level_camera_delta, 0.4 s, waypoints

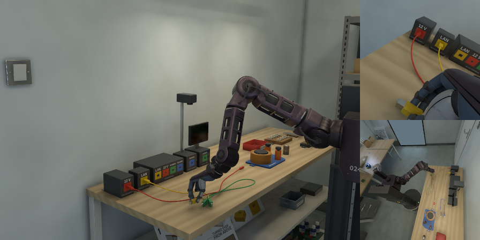R 58 534 1213, -18 96 -21, -73 1 68, 8, tips 13 28 104, 19 48 105, 5 49 105, -8 34 51, -18 33 46. Base. Camera 574, 0 20 98, 100 -1 0

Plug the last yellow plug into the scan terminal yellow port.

R494447518460534506492t502513495i499492497m500494497r500500497l500501498 B500500501
